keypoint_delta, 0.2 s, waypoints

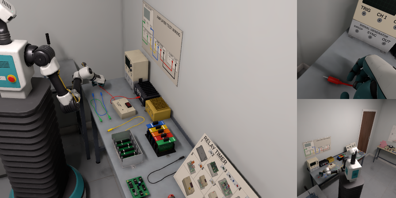R -342 1169 1802, -16 94 31, 88 0 48, 12, tips 17 28 107, 17 67 108, 7 43 74, -10 40 66, -21 39 59. Base. Camera 1207, 2 58 81, 100 -3 0

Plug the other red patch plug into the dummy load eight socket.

R503509511504500502496500497t501504499i501496499m500500498r500500499l500501499 B500500500
